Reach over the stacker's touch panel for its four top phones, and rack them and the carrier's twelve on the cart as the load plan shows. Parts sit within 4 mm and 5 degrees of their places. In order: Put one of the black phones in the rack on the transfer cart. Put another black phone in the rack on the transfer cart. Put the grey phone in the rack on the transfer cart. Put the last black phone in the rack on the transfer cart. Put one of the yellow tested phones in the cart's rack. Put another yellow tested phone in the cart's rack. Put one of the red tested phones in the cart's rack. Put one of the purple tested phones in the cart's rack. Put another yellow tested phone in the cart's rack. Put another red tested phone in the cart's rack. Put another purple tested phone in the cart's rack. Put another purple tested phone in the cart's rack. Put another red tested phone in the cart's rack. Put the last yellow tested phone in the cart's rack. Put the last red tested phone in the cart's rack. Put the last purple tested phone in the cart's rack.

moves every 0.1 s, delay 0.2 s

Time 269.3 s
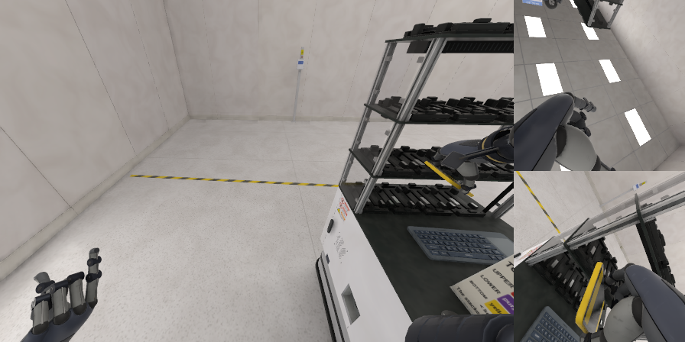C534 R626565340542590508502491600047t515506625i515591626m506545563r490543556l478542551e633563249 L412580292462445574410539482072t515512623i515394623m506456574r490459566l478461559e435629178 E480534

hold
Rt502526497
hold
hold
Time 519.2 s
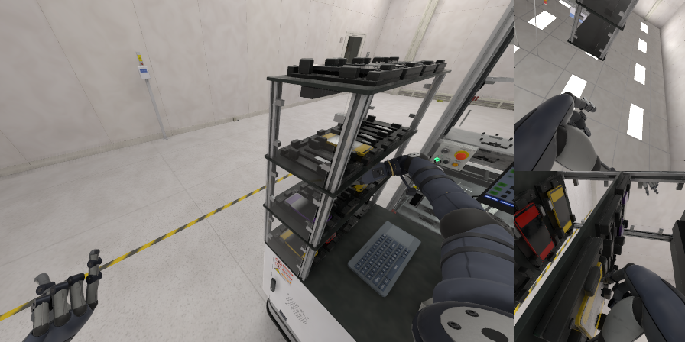C534 R598609397460559570413500450066t517493623i515605624m507543574r490540566l479539560e611574306 L412581292462445574410539482072t515512623i515394623m506456574r490459566l478461559e436629178 E480534

R522482474500500501500t499497500
R529489463t497495500
R533493458
R532491458499500501500t498498500
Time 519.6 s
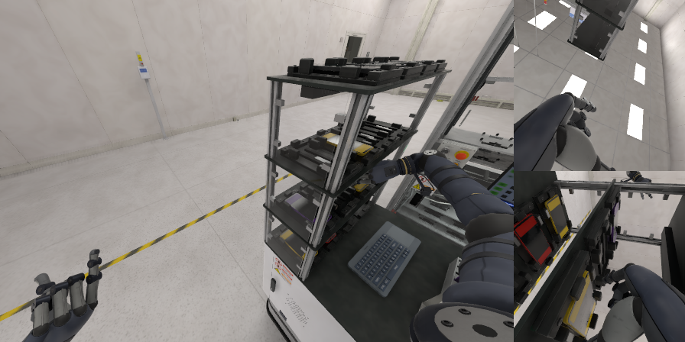C534 R605603389460559570413499451068t518491623i515605624m507543574r490540566l479539560e617571299 L412581292462445574410539482072t515512623i515394623m506456574r490459566l478461559e436629178 E480534

R528482462496503502500
R524472467493506504500e508447476
R517463475491509505500e503454480
R511459482489511507500e500463482
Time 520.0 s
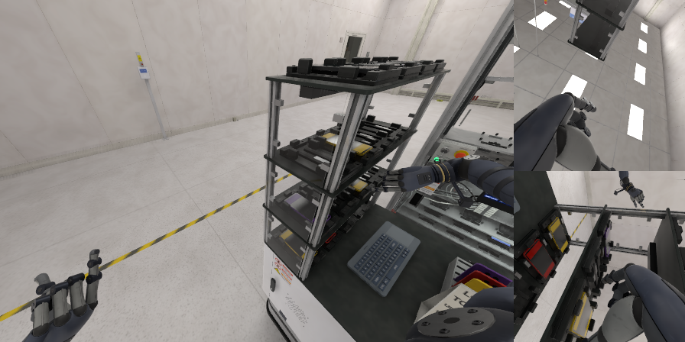C534 R617597373461561569412496454071t516488623i515605624m507543574r490540566l479539560e627554285 L412581292462445574410539482072t515512623i515394623m506456574r490459566l478461559e435629178 E480534

R508459485487512507500e499469484
R508462487487512507500e498474485
R508465488488512507500e497476487
R508467488488512508500
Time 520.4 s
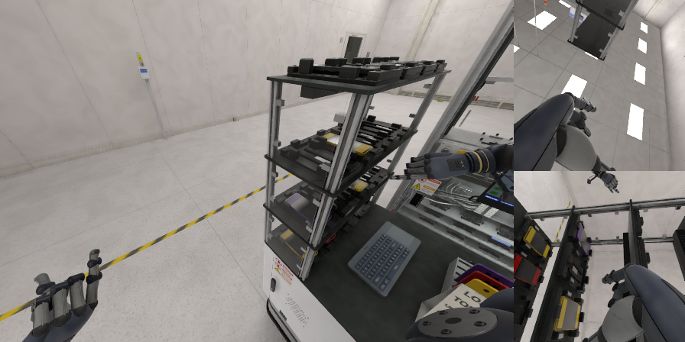C534 R623580364466569564406481471071t516488623i515605624m507543574r490540566l479539560e627537277 L412581292461445574410539482072t515512623i515394623m506456574r490459566l478461559e436629178 E480534

R508471489488512508500
R508474489488512507500
R509477489488512507500
R509479490489512507500
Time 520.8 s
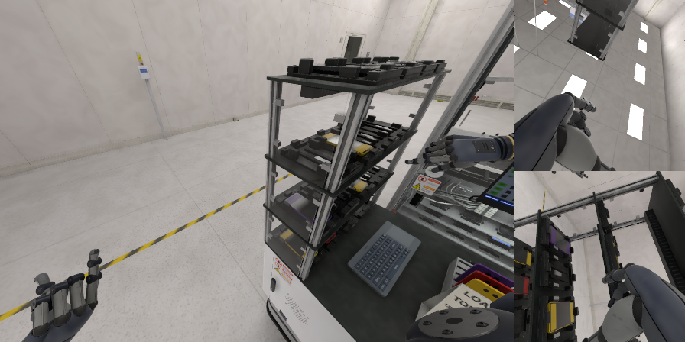C534 R626567359469576557406467493071t516488623i515605624m507543574r490540566l479539560e626527272 L412581292462445574410539482072t515512623i515394623m506456574r490459566l478461559e436629178 E480534

R509483491489512507500
R509485491489512507500
R510488491488512508500
R510491491488513508500
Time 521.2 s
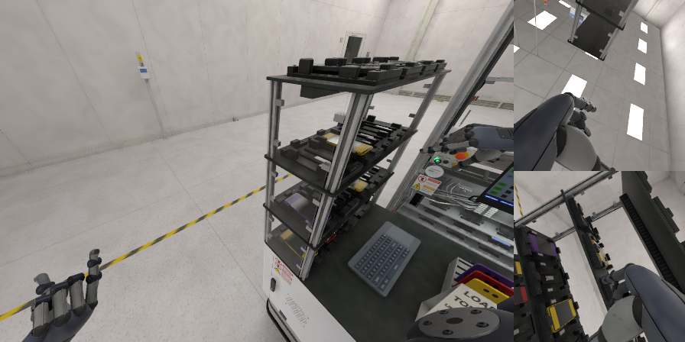C534 R630559355470582549411458516071t516488623i515605624m507543574r490540566l479539560e624521268 L412581292462445574410539482072t515512623i515394623m506456574r490459566l478461559e436629178 E480534

R510494492488513507500
R510495492489512507500
R509497493491510506500
R507498495493508504500
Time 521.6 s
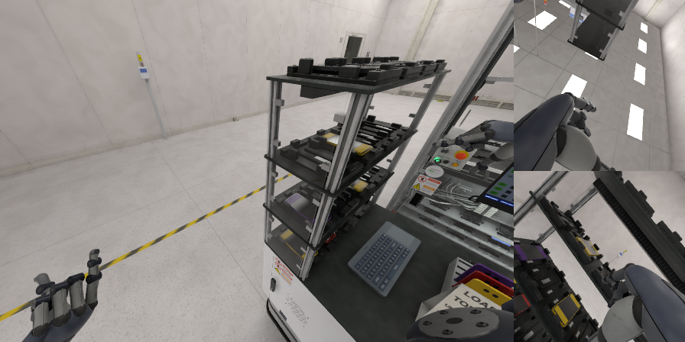C534 R635555351469586540421453540071t516488623i515605624m507543574r490540566l479539560e623517265 L412581292462445574410539482072t515512623i515394623m506456574r490459566l478461559e436629178 E480534

R504499497496505502500
R501500499498502501500
hold
hold
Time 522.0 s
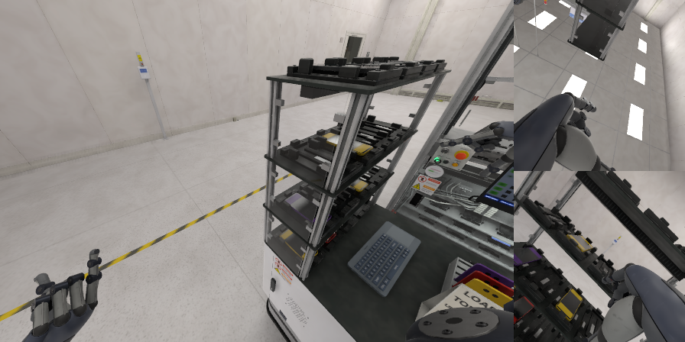C534 R637555348468588535429453552071t516488623i515605624m507543574r490540566l479539560e622515264 L412581292462445574410539482072t515512623i515394623m506456574r490459566l478461559e436629178 E480534

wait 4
B497500503
B492500507
R500499499 B486500512
B481500515
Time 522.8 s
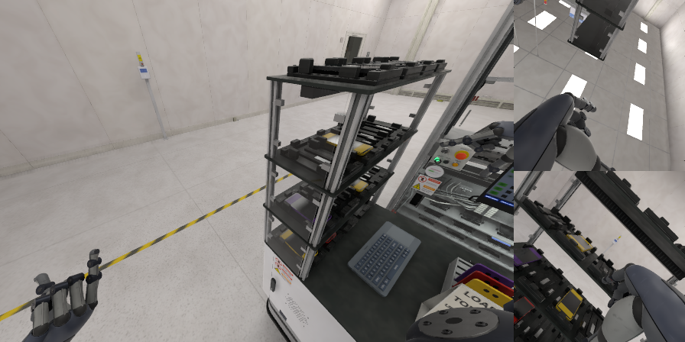C534 R637555348468588535429453552071t516488623i515605624m507543574r490540566l479539560e622515263 L412581292462445574410539482072t515512623i515394623m506456574r490459566l478461559e436629178 E480534

B476500519
B471499523
R500500500 L500500499 B466499528
B461499531
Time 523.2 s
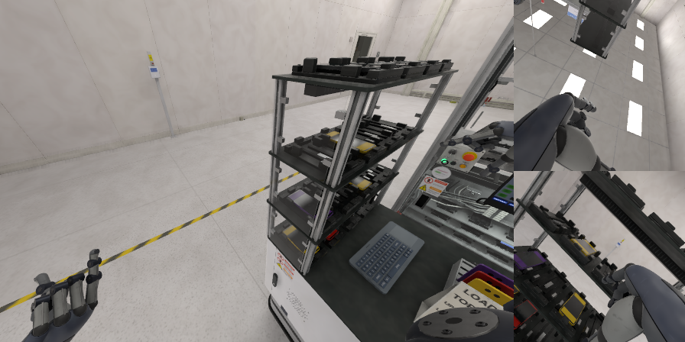C534 R637555348468588535429453552071t516488623i515605624m507543574r490540566l479539560e622515264 L412581292462445574410539482072t515512623i515394623m506456574r490459566l478461559e436629178 E480534

B457499534
R500499498 B453498539
L500499498 B449498543
B445498545
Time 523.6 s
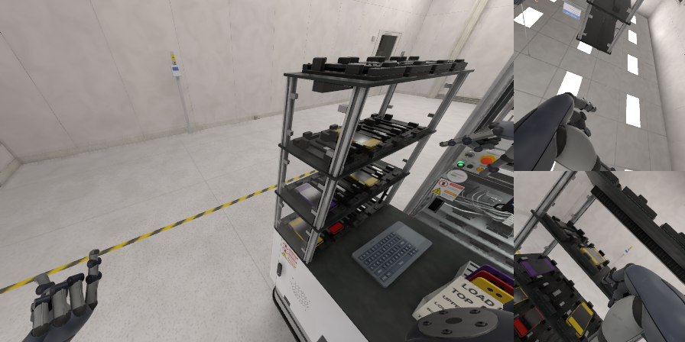C534 R637555349468588535429453552071t516488623i515605624m507543574r490540566l479539560e622515264 L412581291461445574410539482072t515512623i515394623m506456574r490459566l478461559e436629178 E480534

B441498547
R501500499 B438497551
B435497554
B433496555
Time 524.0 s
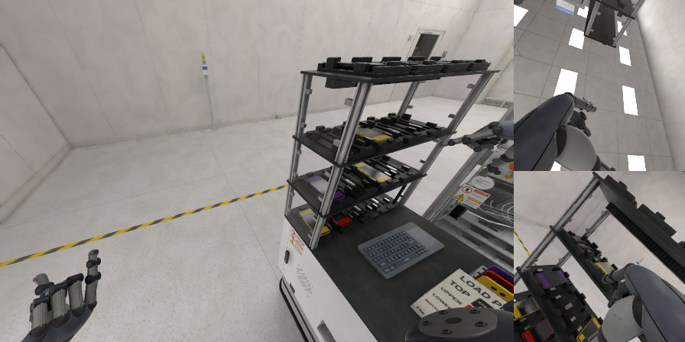C534 R637555349468588535429453552071t516488623i515605624m507543574r490540566l479539560e622515264 L412581291462445574410539482072t515512623i515394623m506456574r490459566l478461559e436629178 E480534

B431496557
B429496558
B427496558
B425496560
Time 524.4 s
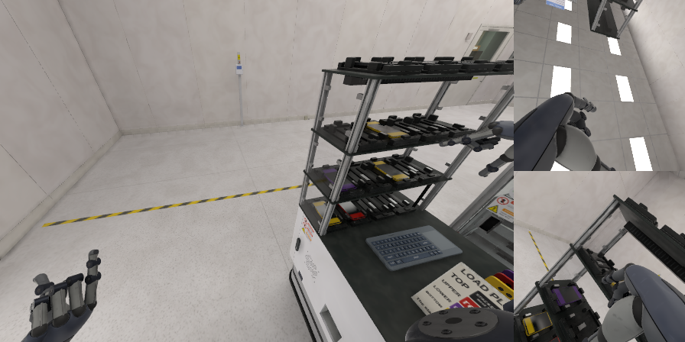C534 R637555349468588535429453552071t516488623i515605624m507543574r490540566l479539560e622515264 L412581291462445574410539482072t515512623i515394623m506456574r490459566l478461559e436629178 E480534

B424495562
B424495562
B425495561
B425495560
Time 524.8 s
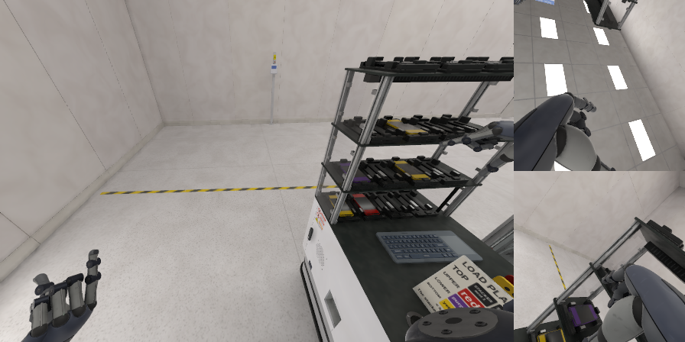C534 R637555349468588535429453552071t516488623i515605624m507543574r490540566l479539560e622515264 L412581291462445574410539482072t515512623i515394623m506456574r490459566l478461559e436629178 E480534

B425495561
B426496559
B428496557
B429496558
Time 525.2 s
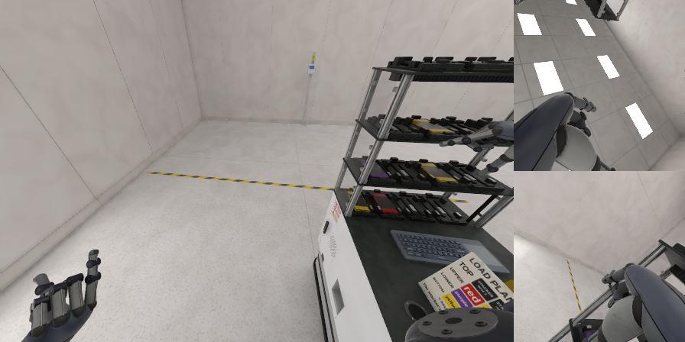C534 R637555349468588535429453552071t516488623i515605624m507543574r490540566l479539560e622515264 L412581291462445574410539482072t515512623i515394623m506456574r490459566l478461559e436629178 E480534

B431496557
B434496554
B437496551
B440497548
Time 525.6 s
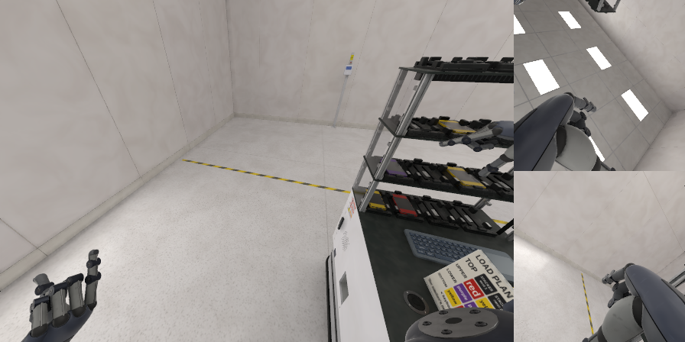C534 R637555349468588535429453552071t516488623i515605624m507543574r490540566l479539560e622515264 L412581291462445574410539482072t515512623i515394623m506456574r490459566l478461559e436629178 E480534

B443497544
B446497542
B450497539
B455498534
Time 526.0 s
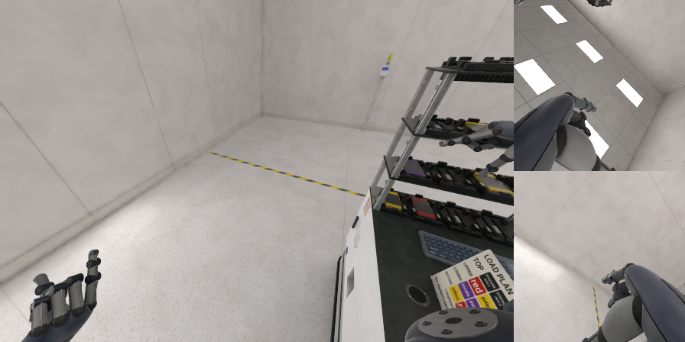C534 R637555349468588535429453552071t516488623i515605624m507543574r490540566l479539560e622515264 L412580291462445574410539482072t515512623i515394623m506456574r490459566l478461559e436629178 E480534

B459498530
B463499527
B468499523
R501500500 L500500501 B473499518
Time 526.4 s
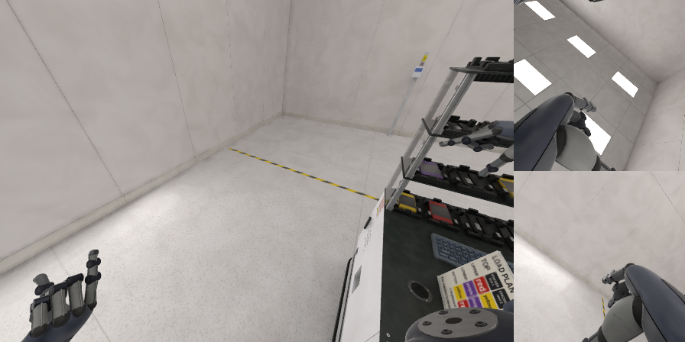C534 R637555349468588535429453552071t516488623i515605624m507543574r490540566l479539560e622515264 L412580291462445574410539482072t515512623i515394623m506456574r490459566l478461559e436629178 E480534

R501500500 L500500502 B478499514
B484499510
B489500507
L500501502 B494500504
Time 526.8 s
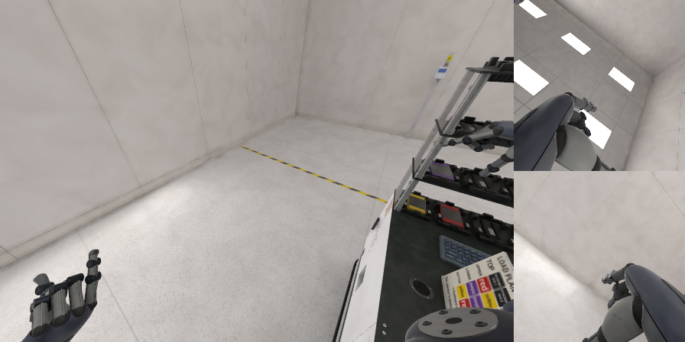C534 R637554349468588535429453552071t516488623i515605624m507543574r490540566l479539560e622515264 L412580292462445574410539482072t515512623i515394623m506456574r490459566l478461559e436629178 E480534

hold
hold
hold
hold
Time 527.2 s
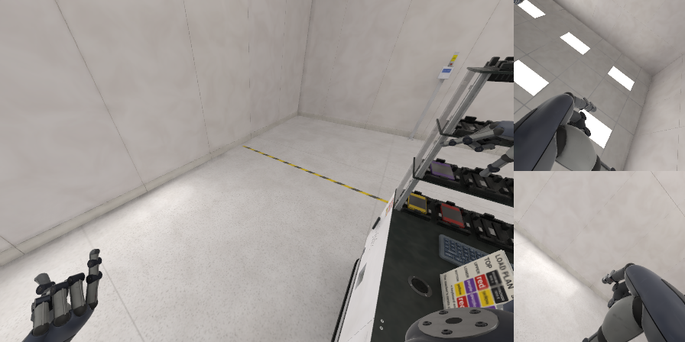C534 R637555349468588535429453552071t516488623i515605624m507543574r490540566l479539560e622515264 L412580292462445574410539482072t515512623i515394623m506456574r490459566l478461559e436629178 E480534

hold
hold
hold
hold
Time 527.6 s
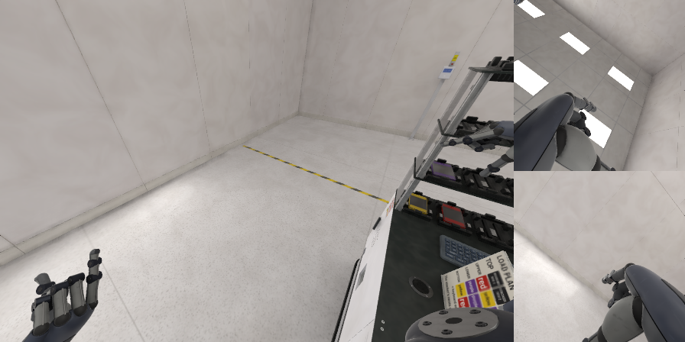C534 R637555348468588535429453552071t516488623i515605624m507543574r490540566l479539560e622515264 L412581292462445574410539482072t515512623i515394623m506456574r490459566l478461559e436629178 E480534

hold
hold
hold
B498500496
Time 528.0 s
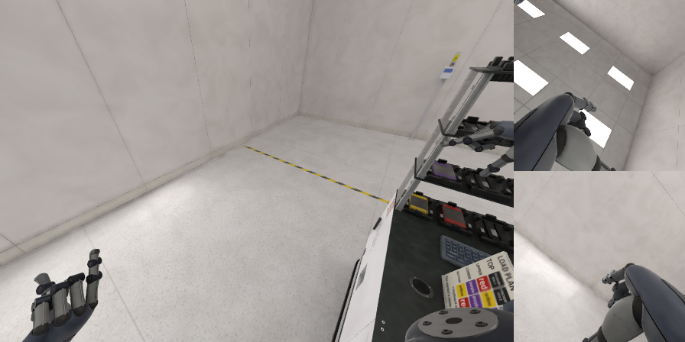C534 R637555348468588535429453552071t516488623i515605624m507543574r490540566l479539560e622515264 L412581292462445574410539482072t515512623i515394623m506456574r490459566l478461559e436629178 E480534

B491500484
B481501466
R503499495 L502498497 B471501448
R505498492 L504497495 B465502436
R504499493 B462503431
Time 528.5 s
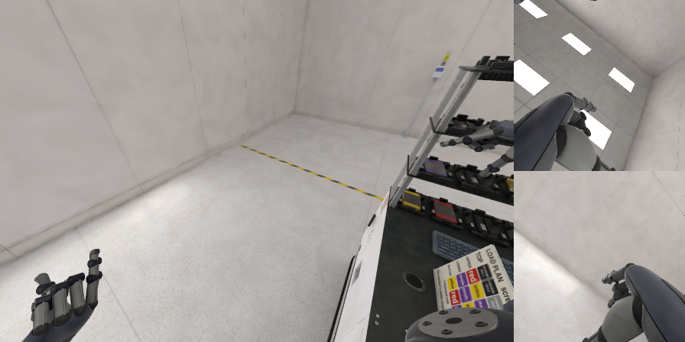C535 R637555348468588535428454552071t516488623i515605624m507543574r490540566l479539560e623515262 L412581291461445574410539482072t515512623i515394623m506456574r490459566l478461559e437629176 E480534

L500500499 B463503432
B467502442
B475502456
R496500503 B486501473
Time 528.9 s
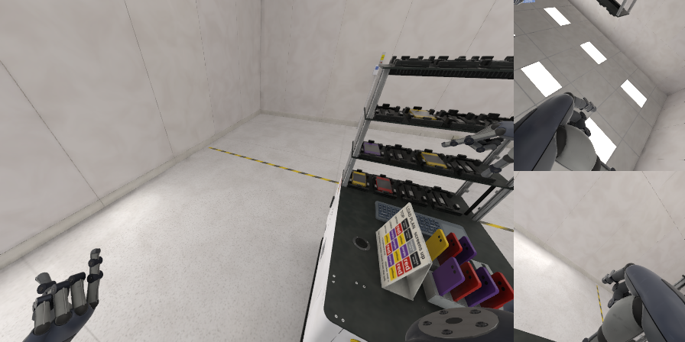C534 R638555348468588535429453552071t516488623i515605624m507543574r490540566l479539560e621515264 L412580292462445574409538482072t515512623i515394623m506456574r490459566l478461559e435629179 E480534

R497500504 L498501502
R496501507
L497502503
R499500501
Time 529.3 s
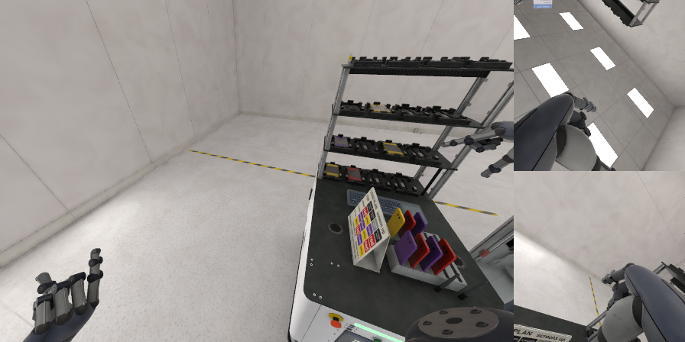C534 R637554348467588536429452552071t516488623i515605624m507543574r490540566l479539560e621515265 L412580292462445574410539482072t515512623i515394623m506456574r490459566l478461559e435630180 E480534

hold
hold
hold
hold
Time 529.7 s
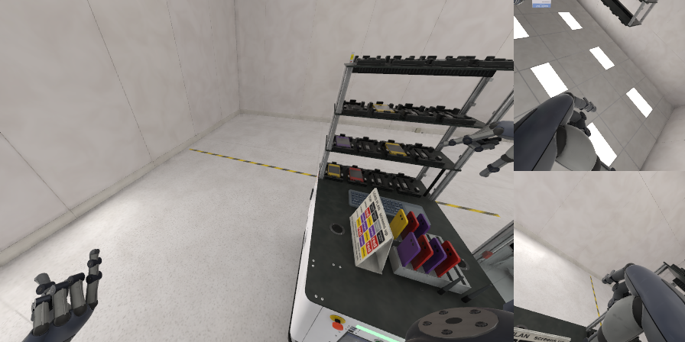C534 R637555349468588535429453552071t516488623i515605624m507543574r490540566l479539560e622515264 L412581292461445574410539482072t515512623i515394623m506456574r490459566l478461559e436629178 E480534

hold
hold
hold
R502500498500501500500i500499500
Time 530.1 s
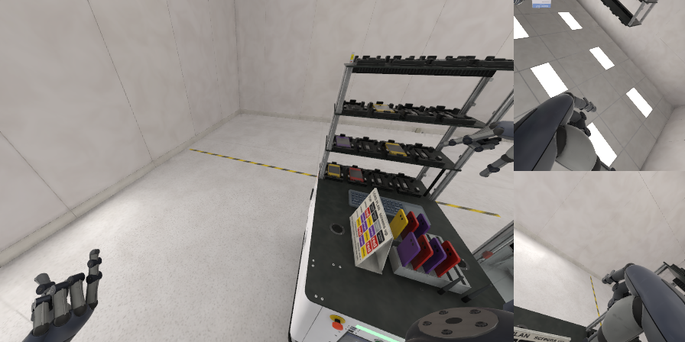C534 R637555348468588535429453552071t516488623i515605624m507543574r490540566l479539560e622515264 L412581292462445574410539482072t515512623i515394623m506456574r490459566l478461559e436629178 E480534

R508502493497504502500t499504501i500495501
R515504485494508504500i500495501
R522506479493512505500i500497500
R526507475492514506500t500504501i500503499
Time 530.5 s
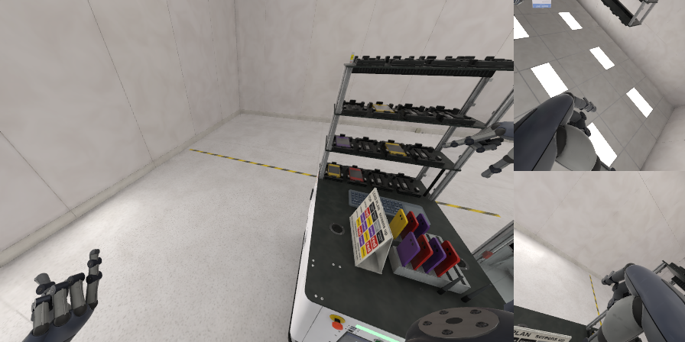C534 R639555347468588534430453554068t515489623i515601625m507543574r490540566l479539560e622515263 L412581292462445574410539482072t515512623i515394623m506456574r490459566l478461559e436629178 E480534

R525509476491515506500t500511503i500496501m500500498r500500498l500501498
R523511479490515506500t500503501i500503499m500501500r500500499l500500499
R520513483489514507500t500509502i500496501m500500499r500500498l500500499
R518515486489514507500t500516501i500488501m500500497r500500497l500500498
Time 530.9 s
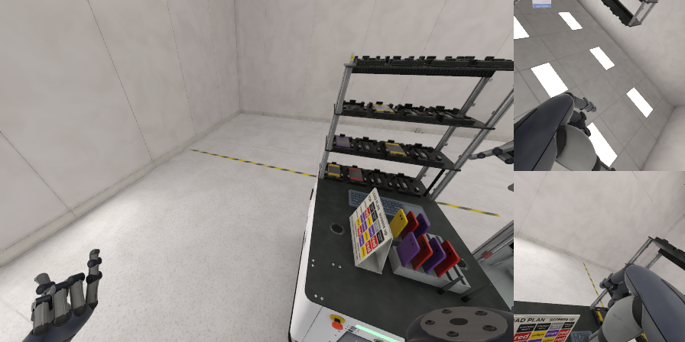C534 R649558338466589531447455572059t515495625i515594627m507543574r490540566l479539560e622515258 L412581292462445574410539482072t515512623i515394623m506456574r490459566l478461559e436629178 E480534

R516519490489513507500t501523501i501482501l501500497
R514521492489513508500i501485501m500500497r500500497
R512523494489513508500t500484497i500516497m500500503r500500503l500500503
R512525495489513507500t500488498i499510498r500501503l500500503
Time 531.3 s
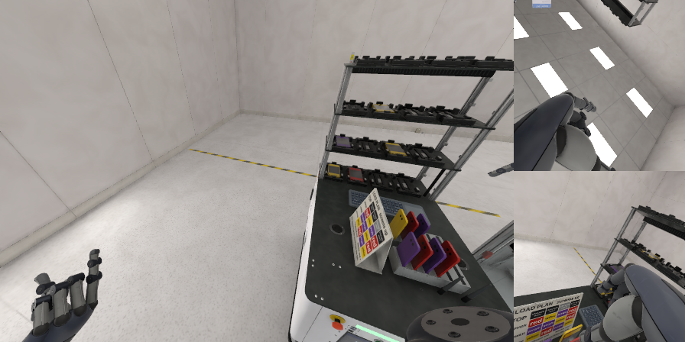C534 R657565331462589524468463587035t515512627i515582628m507543571r490540563l479539557e623515257 L412581292462445574410539482072t515512623i515394623m506456574r490459566l478461559e436629178 E480534

R512528495489513507500t499488498i499511497r500501503
R512530496489513507500t500491498i500508498r500500501l500500501
R512532496489513508500t500491499i500509499
R513534496489513507500
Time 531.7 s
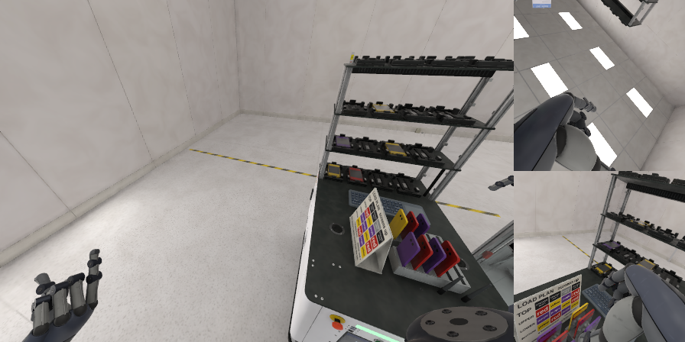C534 R662575328456588518490475596045t515505625i515588627m507543574r490541565l479539559e624518260 L412581292462445574410539482072t515512623i515394623m506456574r490459566l478461559e436629178 E480534

R513537496489512507500
R513539496489512507500
R513541497489513507500
R513542497489513507500
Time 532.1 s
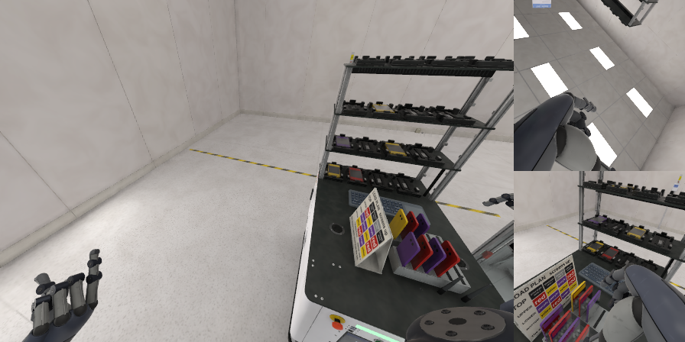C534 R667590326448585513510492599059t515496624i515597626m507543574r490540566l479539560e626525264 L412581292462445574410539482072t515512623i515394623m506456574r490459566l478461559e436629178 E480534

R510545498490511506500
R506548499492509505500
R501547500495507503500
R498544501497504502500
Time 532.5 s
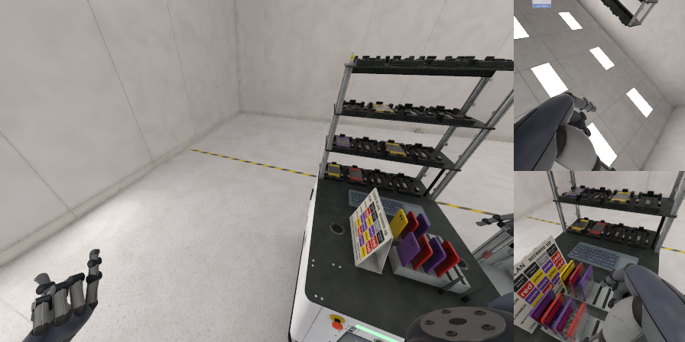C534 R672608325441580510528509596059t515496624i515597626m507543574r490540566l479539560e629537270 L412581292462445574410539482072t515512623i515394623m506456574r490459566l478461559e436629178 E480534

R495539501
R494532502
R497518502
R499506501
